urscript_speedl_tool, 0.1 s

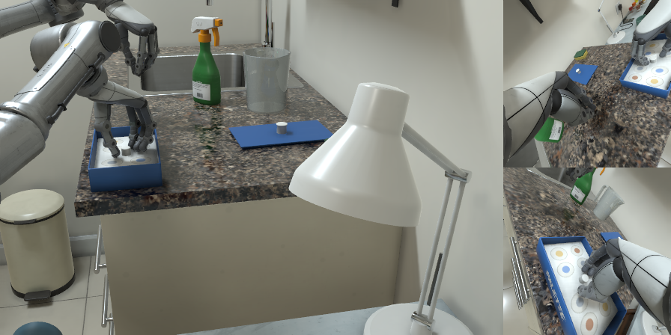R -246 389 994, 3 100 -1, 66 -1 75, 29, tips 15 28 134, 25 73 136, 7 73 135, -11 73 131. L -260 296 1243, 0 100 0, -95 0 32, 0, tips 18 -46 133, 26 -56 136, 6 -54 135, -11 -55 132. Base. Camera 432, 0 40 92, 100 0 0

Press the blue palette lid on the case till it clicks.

speedl(in_tool([-0.067, -0.056, -0.147, 0.01, 0.00, 0.13]), a=5) # right
rq_move(184) # right
set_thumb([0.000, 0.000, 0.000]) # right
set_index([0.000, 0.000, 0.000]) # right
set_middle([0.000, 0.000, 0.000]) # right
set_ring([0.000, 0.000, 0.000]) # right
speedl(in_tool([-0.018, -0.193, 0.021, 0.00, 0.01, 0.07]), a=5) # left
rq_move(232) # left
set_thumb([-0.015, 0.090, 0.005]) # left
set_index([0.010, -0.082, 0.007]) # left
set_middle([0.005, -0.067, 0.005]) # left
set_ring([0.000, -0.091, 0.005]) # left
set_base([0.000, 0.000, 0.00])
